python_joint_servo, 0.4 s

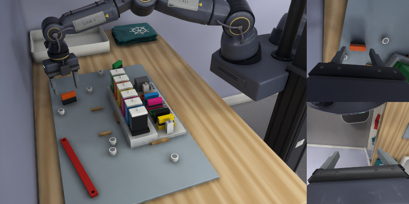R joints -57 19 -6 91 -10 86 53, 308 26 382, 0 0 -100, 0 100 0, 110. L joints 59 61 -52 30 42 79 101, 254 800 75, 0 -1 -100, 6 -100 1, 68. Torso joints 562. Base. Camera -651 952 644, 70 -40 -59, -50 -87 0
right.servo_j([-0.996, 0.328, -0.109, 1.583, -0.183, 1.509, 0.926])
right.gripper.move(0.110)
left.servo_j([1.029, 1.062, -0.906, 0.529, 0.728, 1.377, 1.759])
left.gripper.move(0.068)
torso.move(0.562)
base.move(0.000, 0.000, 0.000)

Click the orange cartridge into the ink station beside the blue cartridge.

left.servo_j([1.030, 1.079, -0.907, 0.527, 0.726, 1.361, 1.770])
